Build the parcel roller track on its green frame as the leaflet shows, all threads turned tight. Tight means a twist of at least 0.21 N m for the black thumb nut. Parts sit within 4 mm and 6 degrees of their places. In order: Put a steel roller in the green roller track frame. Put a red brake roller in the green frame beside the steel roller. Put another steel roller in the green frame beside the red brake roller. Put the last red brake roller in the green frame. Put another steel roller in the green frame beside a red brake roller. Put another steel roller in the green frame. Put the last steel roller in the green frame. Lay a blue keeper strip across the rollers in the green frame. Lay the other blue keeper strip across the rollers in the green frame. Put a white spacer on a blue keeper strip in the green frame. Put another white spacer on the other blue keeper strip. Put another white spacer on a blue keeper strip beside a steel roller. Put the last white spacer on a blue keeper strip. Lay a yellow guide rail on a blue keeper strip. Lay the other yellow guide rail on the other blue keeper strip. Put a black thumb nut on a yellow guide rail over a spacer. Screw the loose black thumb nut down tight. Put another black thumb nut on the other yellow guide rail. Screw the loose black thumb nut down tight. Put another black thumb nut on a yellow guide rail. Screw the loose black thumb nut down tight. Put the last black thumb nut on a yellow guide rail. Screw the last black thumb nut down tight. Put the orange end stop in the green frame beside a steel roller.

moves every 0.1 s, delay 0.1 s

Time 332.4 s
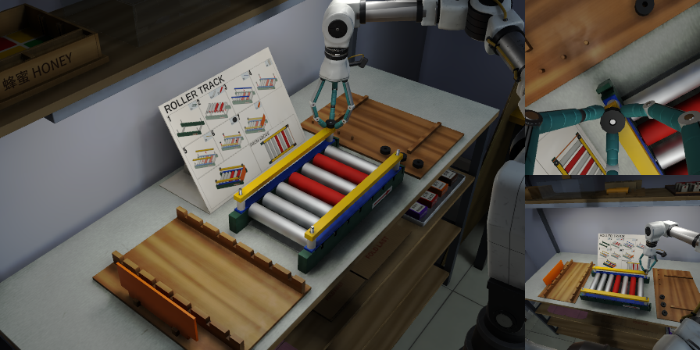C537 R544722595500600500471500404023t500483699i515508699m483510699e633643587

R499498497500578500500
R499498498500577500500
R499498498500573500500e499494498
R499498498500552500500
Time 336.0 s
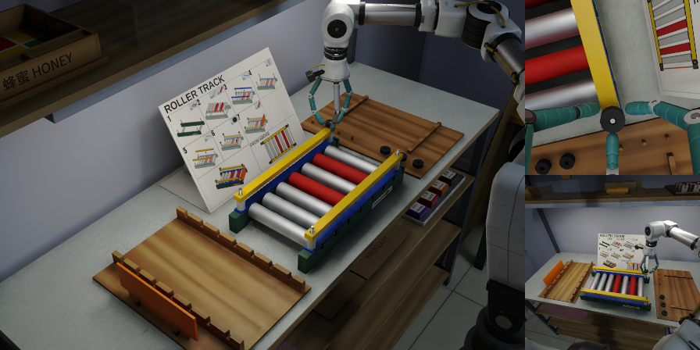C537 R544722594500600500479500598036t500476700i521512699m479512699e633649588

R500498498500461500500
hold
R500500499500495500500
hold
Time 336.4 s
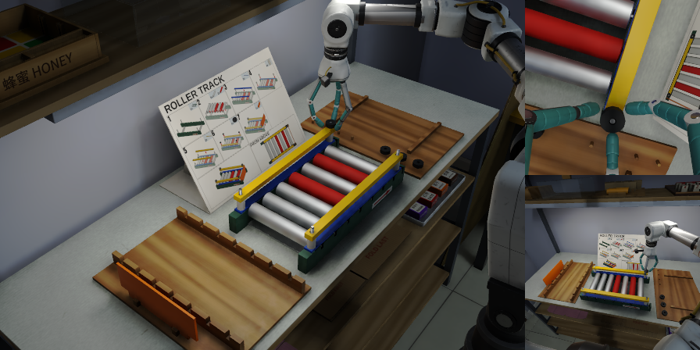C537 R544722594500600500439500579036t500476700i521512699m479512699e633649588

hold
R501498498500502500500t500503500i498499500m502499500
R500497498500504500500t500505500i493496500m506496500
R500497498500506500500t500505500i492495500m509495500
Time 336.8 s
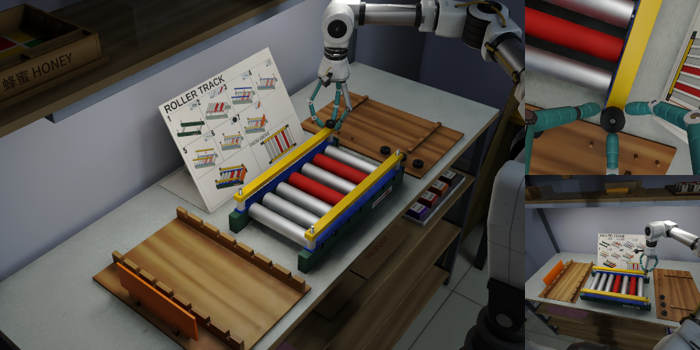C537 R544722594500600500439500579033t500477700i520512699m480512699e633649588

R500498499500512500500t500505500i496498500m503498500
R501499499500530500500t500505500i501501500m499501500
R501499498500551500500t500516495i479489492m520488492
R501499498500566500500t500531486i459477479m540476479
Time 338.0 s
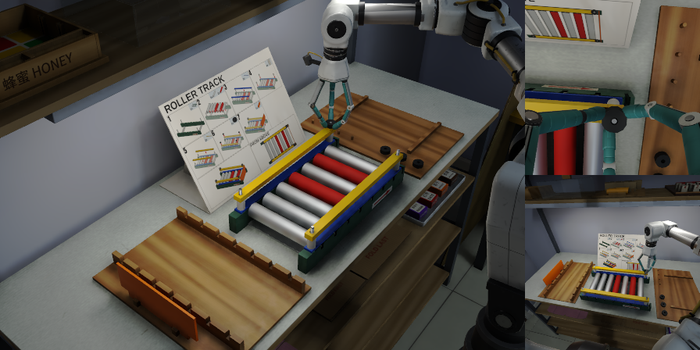C537 R543723594500600500595500531020t500485697i516510699m484504698e633647588

R502497499500575500500
R502497499500575500500
R502497500500575500500i445471466m551478470
R503498501500576500500i441476466m546475471e502494499
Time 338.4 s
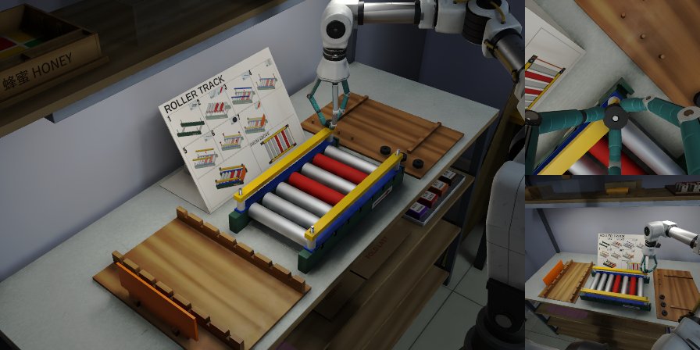C537 R543723593500600500585500448021t500485697i523502699m492511698e632645587

R505497503501574500500i436483466m539470473
R508497503501561500500i437483467m536466472
R509496502500546500500
R505493504501535500500t500509497i478500491m515464483
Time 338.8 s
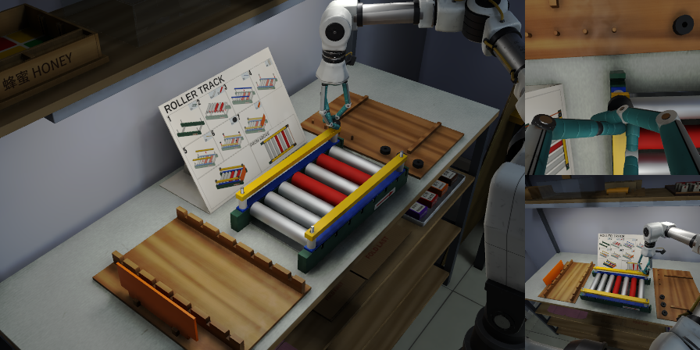C537 R543723593500600500523500403031t500517683i487483682m523513686e633644587

R500498502499529500500t500471515i528526519m457509521
R498500499500527499500t500471515m457512522
R499498497500519500500t500471514
R501501497500495500500 B500500500
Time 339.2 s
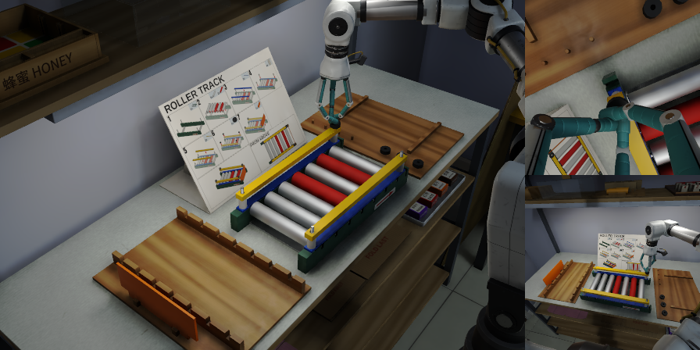C537 R544721594499600500487500401008t500505692i502488693m512507691e633642587

R500503498i512521507m479502507
Ri509520506m481501506
R501505500t500484505m483499505
R501506499500498499500t500485505i504516505m494498502
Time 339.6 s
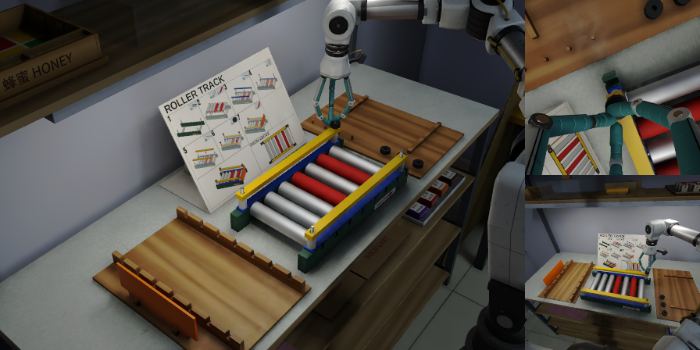C537 R544720594499600500495500400005t500498695i510494695m491509699e633642587

R500499499500500500500t500482506i505518506
Rt500480506i506520506
Rt500481506i508517506
Rt500498500i507514504
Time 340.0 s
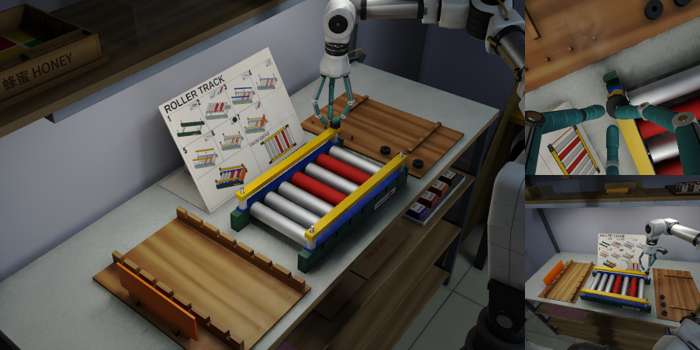C537 R544719594499600500494500400018t500480701i510504698m487508700e633642587

Rt500506498
Rt500508498i507513504
R500499498500500500500i508511504
Ri508511504
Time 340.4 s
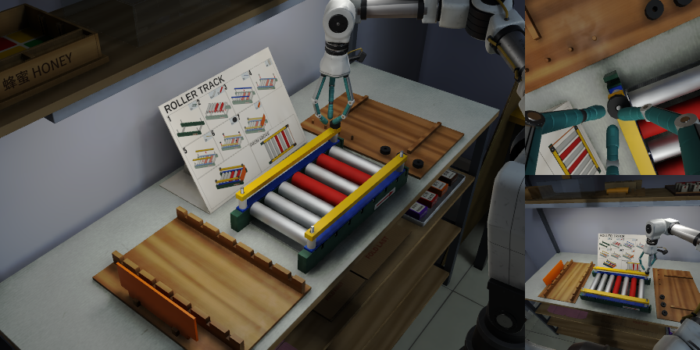C537 R544719595499600500494500400016t500485700i511508699m487508700e633642587

hold
Ri507507503
Ri507505503
R500499499500500500500i506504503
Ri506502502
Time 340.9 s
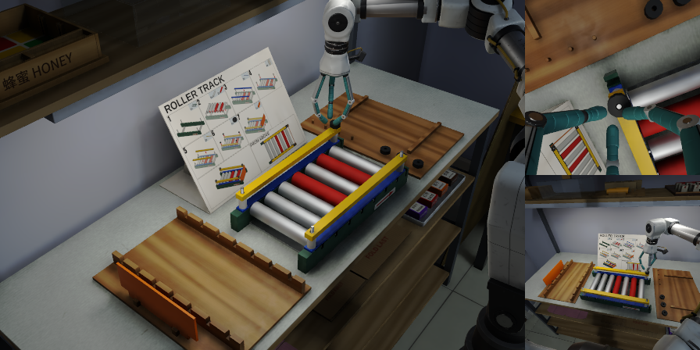C537 R543719595499600499493499400019t500486700i514513701m487508700e633642587

Ri505501501
R501500498i504499501
Ri503498500
Rt500494500i508500500m495502500
Rt500489500i513504499m491505500
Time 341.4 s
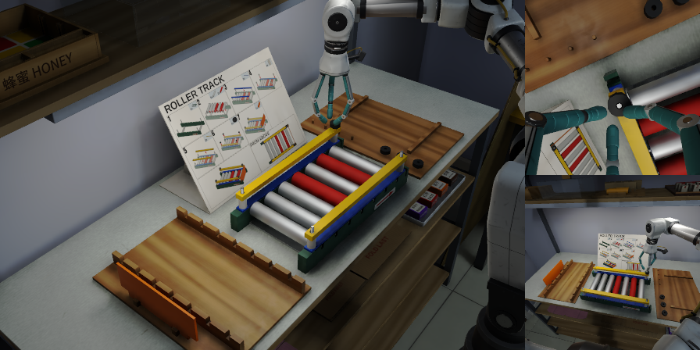C537 R543718594499600499493499400020t500486700i515512701m487508700e633642587

Rt500489500i515506499m490506500
Rt500493500i512505499
Ri500500499
Ri494497500
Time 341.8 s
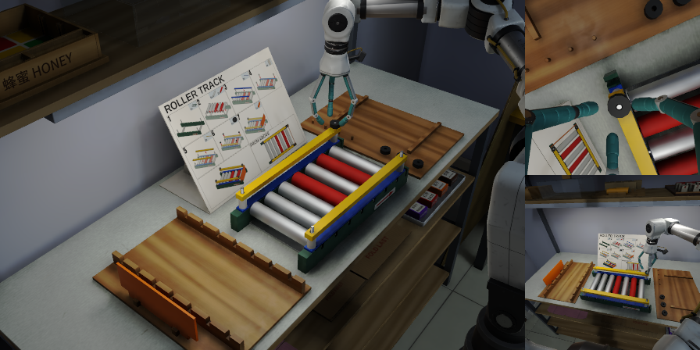C537 R543719595499600499493499400046t500473700i531517700m477513700e633642587

R501504498501489499500i493497500
R502514498501475498500
R503517498501464498500
R502513499500459499500
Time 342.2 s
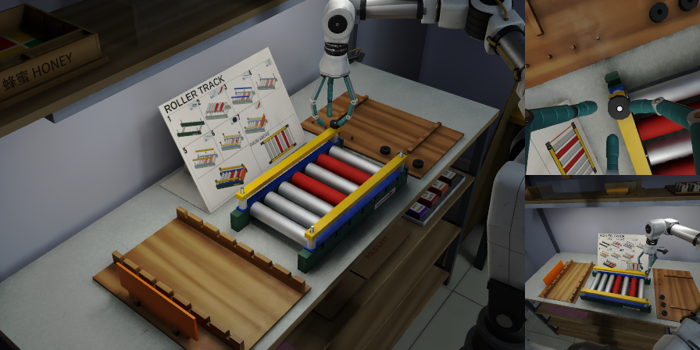C537 R544720594500600500504500400043t500472700i524515699m476514700e633643587

R501505500500466500500i498497500
R501501500500479500500i497496499m500501500
R501501499
Ri497495499
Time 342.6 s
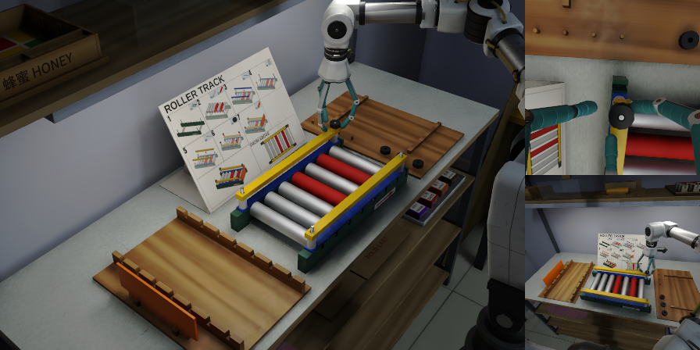C537 R544723594500600500542500409044t500472700i525516700m476512699e633645587

Ri497495499m500502501
Ri497495499
R501501499i496494499m501503501
R505500498501499500500
R508500497501498500500
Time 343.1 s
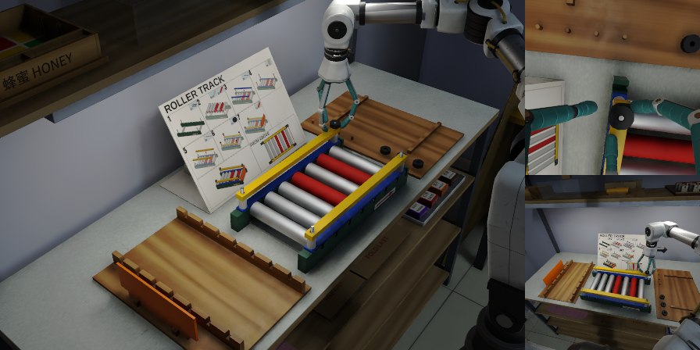C537 R544723594500600500544500410043t500472700i525515700m476512699e633645587

Ri496495498m500503501
R505500498m500503501
R502500498i500501500
Ri502503501
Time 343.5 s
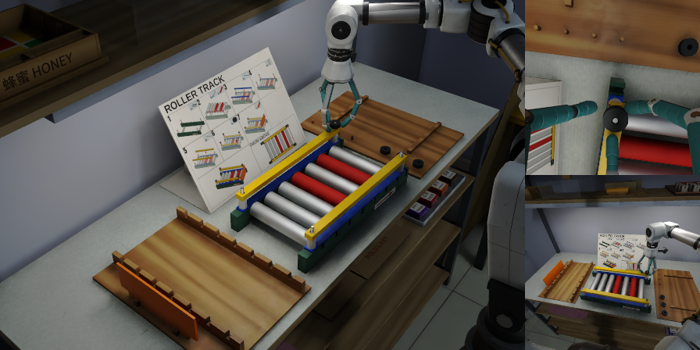C537 R546723594500600500546500411040t500472700i521510698m476514699e635645588

hold
Rt500501500i500501501m501501501
Rt500507500i495497500m505496500
Rt500512500i490494500m510493500
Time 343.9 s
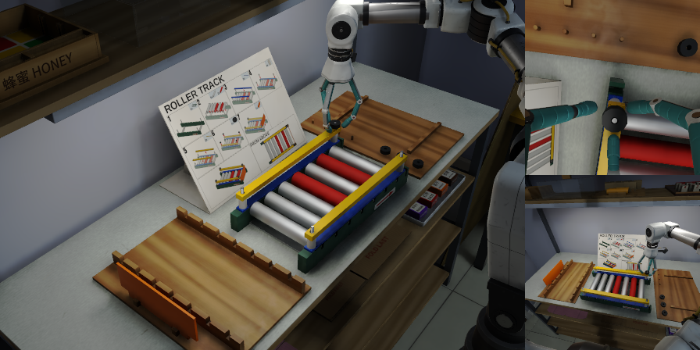C537 R546723594500600500546500411042t500472700i523513699m477515700e635645588

Rt500502499i497499499m503497499
Rt500511496i484491494m515491494
Rt500525489i466480483m532481484
Rt500538482i450471470m548472471
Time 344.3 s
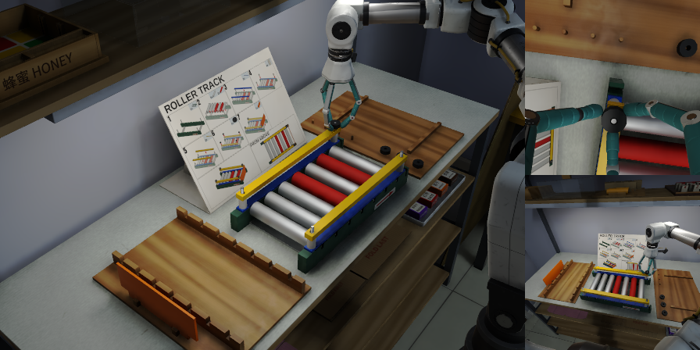C537 R546723594500600500546500411025t500482698i517510699m484509698e635645588

Rt500529488i459476478m538479480
Rt500524490i463478481m533483483
R500498498500503500500i463477481m534483484
R500498498500507500500
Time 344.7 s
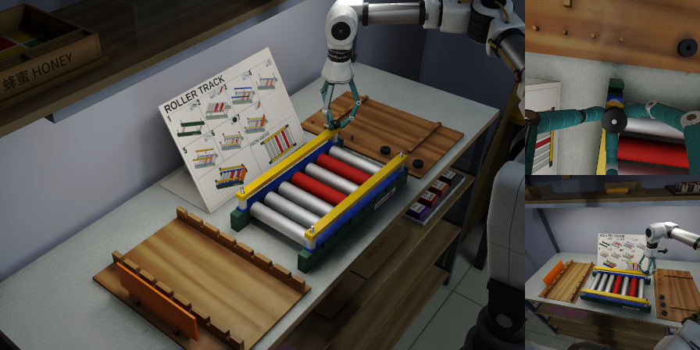C537 R546723594501600500546500411021t500484697i516510698m485507697e635645588

R500498498500511500500
R500498499500513500500
R501498499500514500500
R501498499500514500500
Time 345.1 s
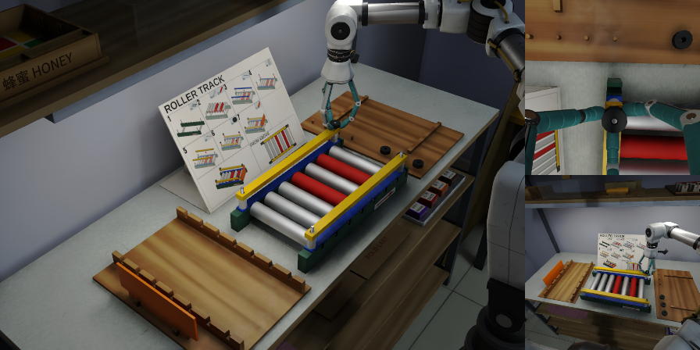C537 R546723594501600500535500406021t500484697i518509698m487508697e635645588

R501498498500514500500i461479481m533483484
R501498498500514500500
R501498498501513500500
R501498498501513501500t500526490i458478479m535481482e500496500
